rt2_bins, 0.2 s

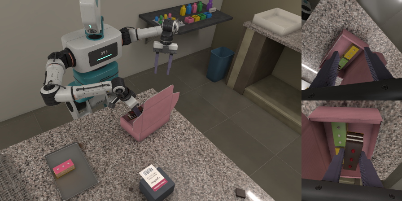R 501 -57 122, 5 42 -91, -99 11 0, 34. L 456 175 262, 14 -21 -97, 72 69 -5, 60. Base. Camera 1174 -690 1044, -50 55 -67, 70 71 6

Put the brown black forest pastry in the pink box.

0 122 160 116 127 129 143 193 128 128 128 128 128 128 136 128 128 128
